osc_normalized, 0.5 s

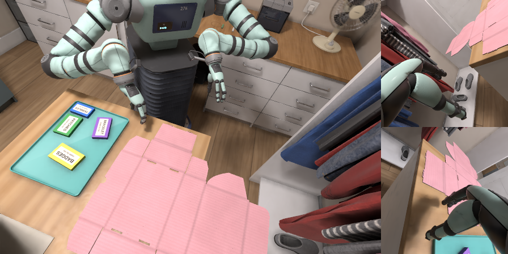R 456 -264 885, 2 -6 -100, 96 27 0, 60, tips 13 7 107, 17 77 107, 4 82 106. L 485 31 917, 32 -3 -95, -95 5 -32, 72, tips 13 2 105, 18 -81 107, 4 -84 105. Base. Camera 910 -349 1439, -48 35 -80, 41 90 14

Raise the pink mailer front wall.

[0.498, 0.068, 0.174, -0.076, -0.281, 0.468, -0.51, 0.001, 0.035, -0.004, -0.002, -0.037, -0.001, 0.000, -0.063, -0.004, -0.175, -0.338, -0.095, -0.044, -0.559, -0.104, -0.21, 0.000, -0.059, -0.001, -0.001, 0.099, 0.003, 0.001, 0.080, 0.000, 0.000, 0.000, 0.000]
